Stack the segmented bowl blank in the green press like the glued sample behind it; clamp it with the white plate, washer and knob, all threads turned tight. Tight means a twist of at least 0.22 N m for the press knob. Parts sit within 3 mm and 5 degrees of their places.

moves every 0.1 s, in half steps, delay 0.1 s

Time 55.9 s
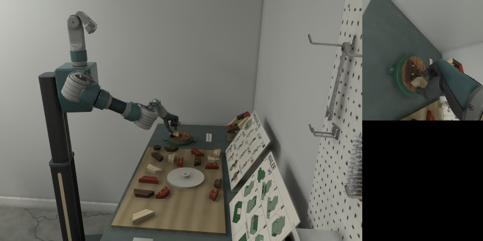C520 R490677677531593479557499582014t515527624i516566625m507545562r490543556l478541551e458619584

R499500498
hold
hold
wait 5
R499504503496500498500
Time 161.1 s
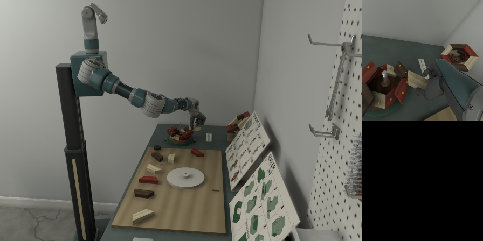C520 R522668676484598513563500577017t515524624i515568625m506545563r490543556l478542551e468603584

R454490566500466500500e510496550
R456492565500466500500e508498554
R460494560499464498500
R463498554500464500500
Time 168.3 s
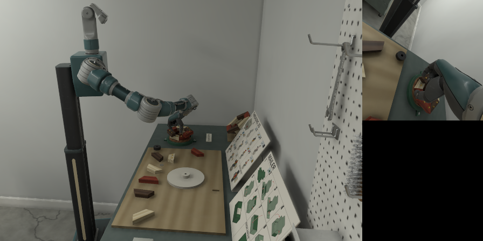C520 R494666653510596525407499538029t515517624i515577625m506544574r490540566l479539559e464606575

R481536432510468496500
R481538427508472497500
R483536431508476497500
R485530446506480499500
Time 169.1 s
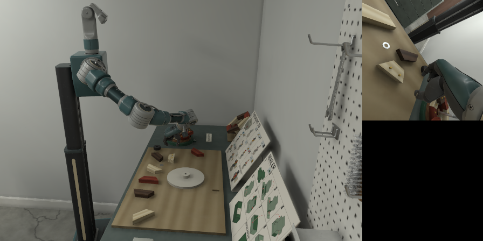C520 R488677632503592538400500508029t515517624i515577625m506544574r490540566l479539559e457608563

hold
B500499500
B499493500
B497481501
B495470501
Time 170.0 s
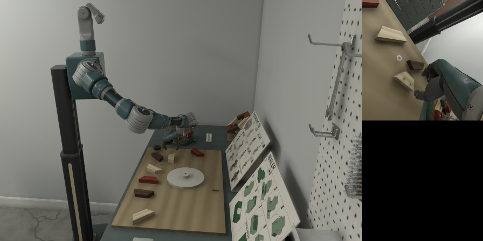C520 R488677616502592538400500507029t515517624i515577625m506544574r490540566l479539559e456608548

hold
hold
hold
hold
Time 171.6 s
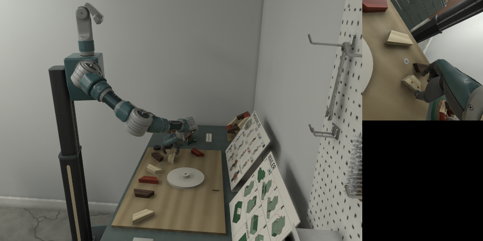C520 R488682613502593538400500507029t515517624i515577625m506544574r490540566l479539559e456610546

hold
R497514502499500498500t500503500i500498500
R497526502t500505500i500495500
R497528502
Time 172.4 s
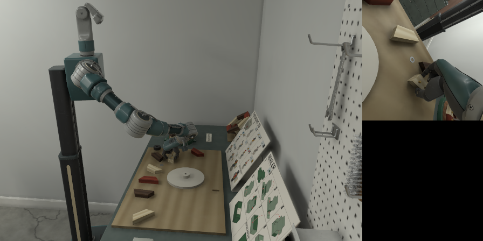C520 R488689613503593537400500507020t515522624i515571625m506544574r490540566l479539559e455613548

Rt500502500i500498500
Rt500507498i501493498m500500498r500500499l500500499
Rt501513497i502487497m500500497r500500497l500500497
R497496502t501515496i502485496m500500497l501500497
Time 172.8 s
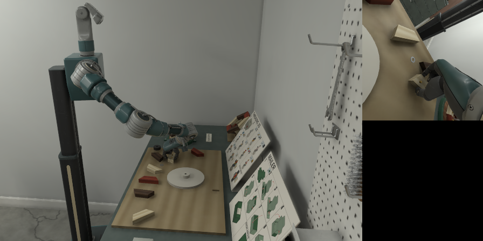C520 R488689613503593537400500507017t515524624i515569625m506544573r490540565l479539559e455613548

R498482504500502500500t501515496i502485496m500500497r500500497
R500466507500506500500m500500497r500500497l501501498
R502454518500510500500m500500497l500500498
R501448528500516500500m500500497r500500497l500500498
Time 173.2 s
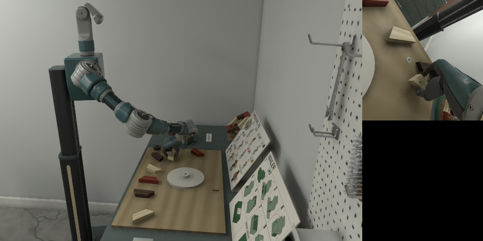C520 R488684614504593537401500510016t515525624i516569625m506544569r490540561l479540555e455612547

R501458535500526500500m500500497r500501497l500500498e502486487
R500472538500534500500
R500482538502538499500m500500497r500501498l500501498
R501486539502538499500
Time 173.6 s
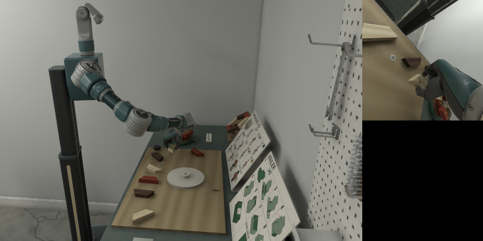C520 R489677621512593535405500531016t515525624i516569625m507544566r490541558l479540553e455610544

R502490541500538500500
R502492541500538500500m500501498r500501499l500501499
R502492541502536499500
R501492539502536499500
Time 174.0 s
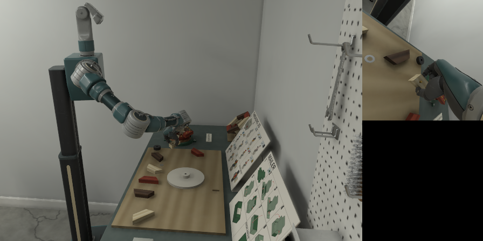C520 R490675630521593530417501556017t515525624i516569625m507545563r490541557l478541552e454611543

R499492540502538499500r500501499
R501494539502538499500e500500500
R501494539502538499500
R501492539502538499500
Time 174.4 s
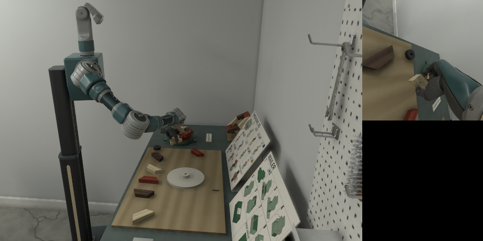C520 R492673638530593524437501577017t515525624i516569625m507545562r490542556l478542551e453612543

R499492540500538500500
R502490541500538500500
R502490541502538499500
R501492544500538500500
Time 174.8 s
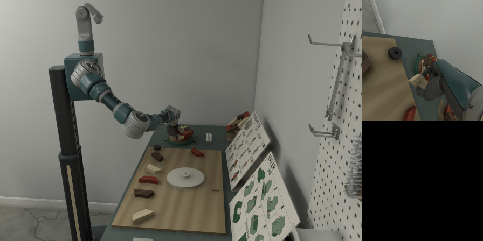C520 R493672646536592514461501592017t515525624i516569625m507545562r490542556l478542551e454613545

R503492550500538500500
R505490558500538500500t502515496i501485496
R506492560500536500500
R505494558500534500500
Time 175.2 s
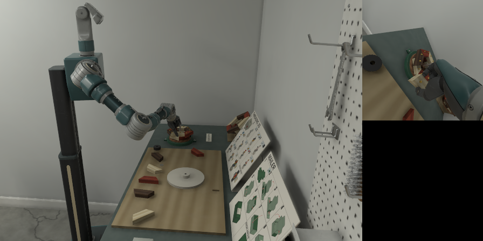C520 R495670657538593503488501599017t516525624i515569625m507545562r490542556l478542551e454618554

R505498553502530499500
R503500547501522497500
R503506538499514498500
R502510529500508500500
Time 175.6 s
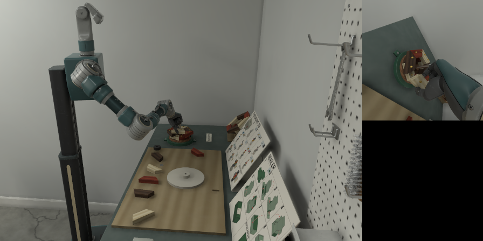C520 R496670667538592496508501600017t516525624i515569625m507545562r490542556l478542551e454624566

R501510516
hold
R497500502
hold
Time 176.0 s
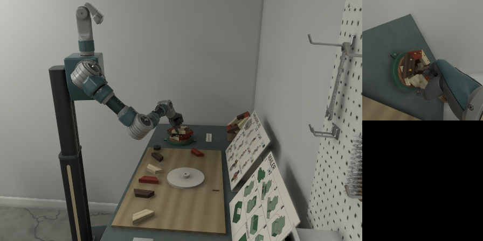C520 R497672670538592495510501599017t516525624i515569625m507545562r490542556l478542551e453626571

hold
Rt500514497
hold
hold
hold
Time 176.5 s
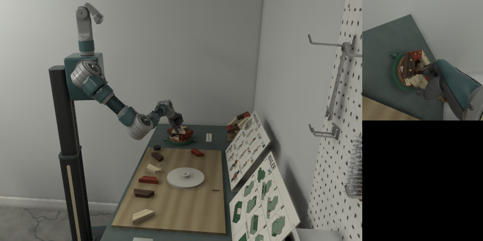C520 R497672670538592495510501599017t516525624i515568625m507545562r490542556l478542551e453626571

hold
hold
R498504504498498501500
R498508504498496501500
R498514504497496499500
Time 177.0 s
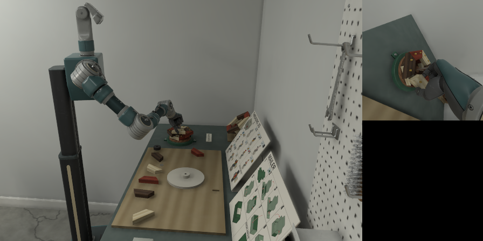C520 R497673670537593495509501600017t516525624i515568625m507545562r490542556l478542551e454626571

R498518504
R496516505
R496512505
R498508504
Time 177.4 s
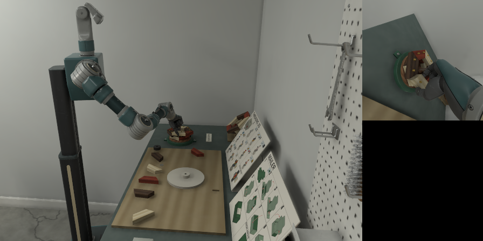C520 R497676671538592495508502600017t516525624i515568625m507545562r490542556l478542551e453626572

R499506503
R499506503
R497508502
R497508502
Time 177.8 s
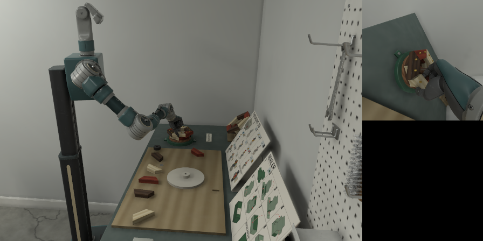C520 R497678671538592495508502600017t516525624i515568625m507545562r490542556l478542551e453627573

R498508501
R498506501
R497504502
R497502502t500515496
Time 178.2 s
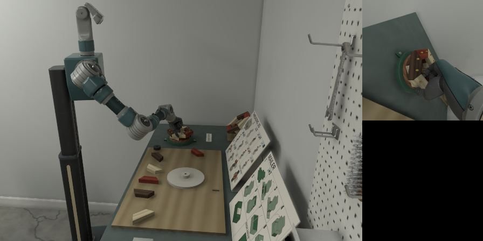C520 R497679671538592495508502600017t516525624i515568625m507545562r490542556l478542551e452627573

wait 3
Rt500511498i502489498
Rt500504499i501496499
Rt500499500i500501500
Rt500499500i500501500
Rt500498500i500502500
R498500501t500498500i500502500
Rt500494500i500505500m500499502r500499501l500499501
Ri500505500m500499506r500497503l500499504
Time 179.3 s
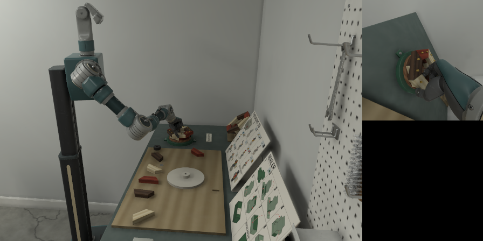C520 R497680671538592495508502600021t515522624i515571625m507545562r490542556l478542551e452627573

Ri500504500m500500507r500498506l500499503
Rm500500506l501499505
R497496499m500500506r500500503l501499504
R492486498501502502500r500500502l501499504
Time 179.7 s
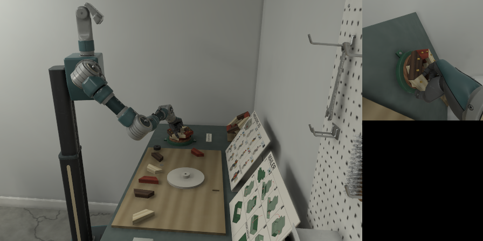C520 R497680671538592495508502600028t515517624i515576625m507544569r490540561l478540555e452627573

R483472496501504502500r500500502
R471460492500508504500m500500501r500500502
R462454488500516507500r500500502l500500501
R462464484501524509500r500500502
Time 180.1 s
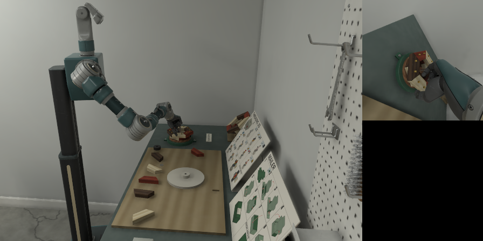C520 R494674670536593494511502599029t515517624i515577625m507544573r490540564l479539559e452627571

R465480477503530512500m500500501
R469492465504532514500
R472498454506532513500e474514466
R471506442506532513500
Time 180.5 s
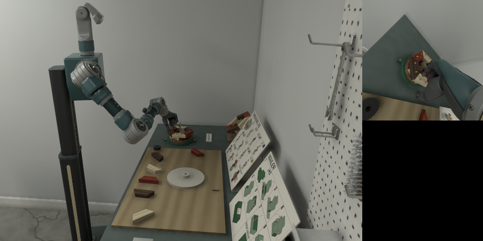C520 R486669664526596490531501595029t515517624i515577625m507544574r490540566l479539560e447631567

R471510431506532513500
R474512427507534512500
R474514427507534512500
R476514430507532512500
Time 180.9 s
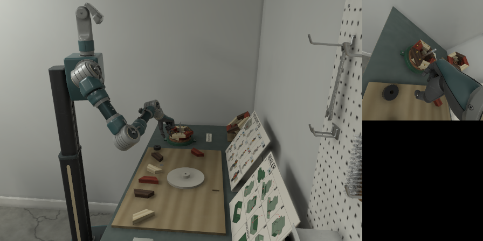C520 R479671649514599490554501584029t515517624i515577625m507544574r490540566l479539560e438634555

R478514434509532511500
R475518426510532508500
R473522418510532508500
R472528425509526506500
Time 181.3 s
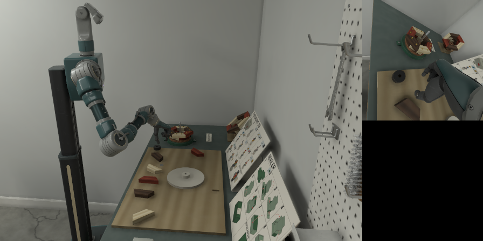C520 R474674634505600495573500568029t515517624i515577625m507544574r490540566l479539560e426635542

R478532441505518504500e457480446
R487534463502510503500
R494530483501504502500
R497518495500502500500
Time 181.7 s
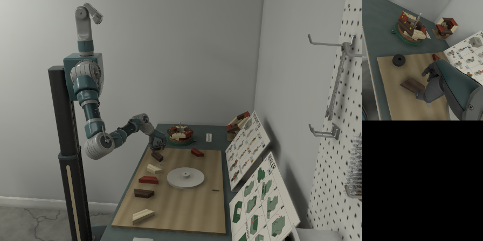C520 R469681620500600500582500557029t515517624i515577625m507544574r490540566l479539560e416631531

hold
hold
R497512502t500503500i500498500
R497524499t500505500i500495500
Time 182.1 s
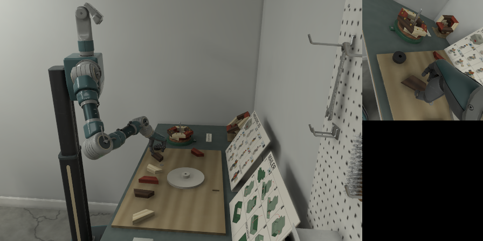C520 R469683620500600500583500556029t515517624i515577625m507544574r490540566l479539560e415631531

R497526499
R496522500t500504500i500496500
R497514502t500504500i500496500
R498506501i500496500
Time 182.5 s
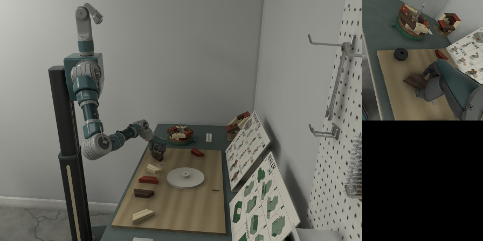C520 R469688619500600500583500556022t515522624i515572625m507544574r490540566l479539560e413632531

R499502503t500504500i500496500
Rt500502500
Rt501508498i502492498m500500498r500501498l500500498
Rt501514496i502486496m500500497r500500497l501500497
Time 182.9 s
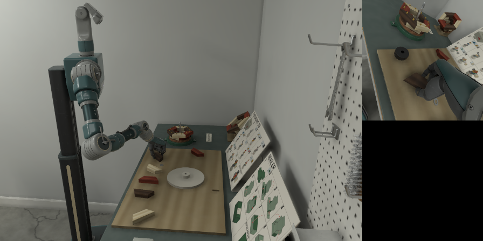C520 R469689619500600500583500556018t515524624i515570625m507544574r490540566l479539560e413633531

R498496501t501515496i502485496m500500497
R498484501t501516496m500500497r500500497l501501497
R500470504m500500497r500500497
R503452517500498500500m500500497l500500498
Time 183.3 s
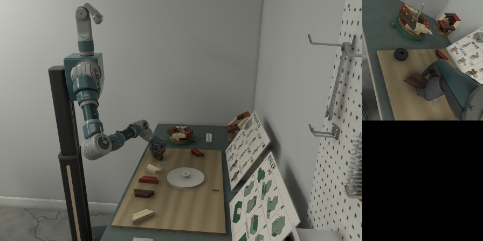C520 R469687619500600500583500556016t515525624i515568625m507544570r490540562l479540556e413632531

R508440532500496500500m500500497r500500497l500500498
R518444555500490500500
R526454576500482500500m500500497r500501497l500501498
R531462589500478500500
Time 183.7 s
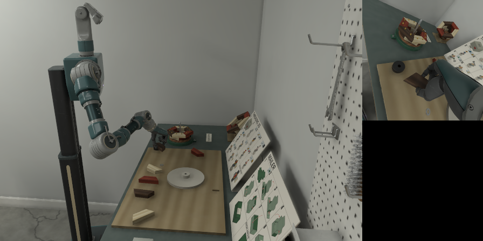C520 R472676628500600500580500561016t515525624i515569625m507544567r491540559l479540553e420633535

R532470593499478498500m500500497l500501498
R532472593499478498500r499501499
R529472593502478499500
R530474590502480499500m500501499r499501499l500501499e557488573
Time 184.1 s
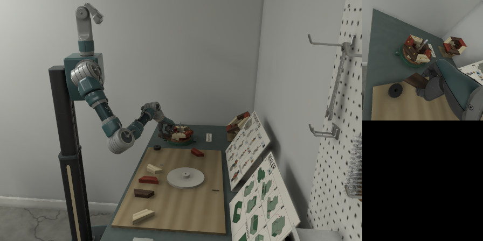C520 R480669648501600500568500573017t515525624i515569625m507544564r490541557l479541551e434635552

R529478585502484499500e551486572
R526484576502490499500e538488566
R519492561500494500500
R515502543499496498500
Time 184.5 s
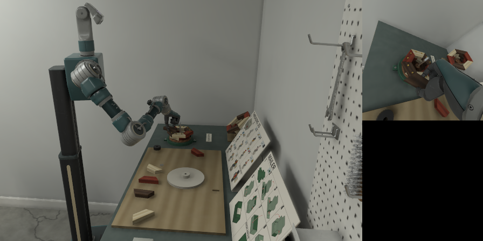C520 R487666665501600500560499580017t515525624i515569625m507545563r490542556l478542551e445633567

R512508530
R505506516502500499500
hold
hold
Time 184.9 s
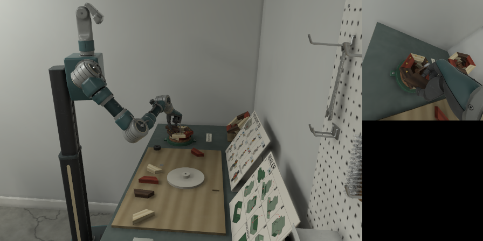C520 R489667671501600501559499581017t515525624i515569625m507545563r490542556l478542551e447632574

hold
R497500502
hold
R497502502
Rt502515497r500501499
R497500502
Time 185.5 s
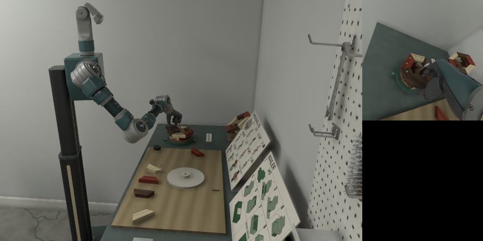C520 R489667671501600501559499581017t515525624i515569625m507545563r490542556l478542551e447632574

hold
hold
hold
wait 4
R498504504
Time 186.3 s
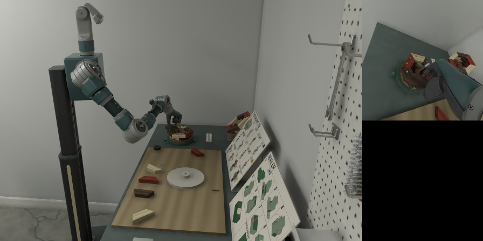C520 R489667671501600501559499581017t515525624i515569625m507545563r490543556l478542551e447632574

R499510506499500503500
R499514506
R500516504
R498516504
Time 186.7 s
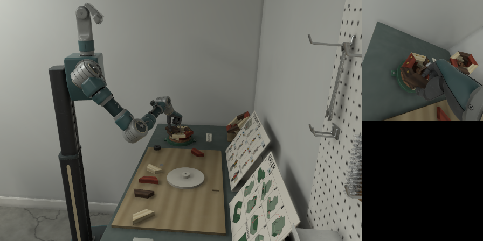C520 R489669671500600501559500581017t515525624i515569625m507545563r490543556l478542551e447633575

R497512502
R497508502
R499506503
R499506503
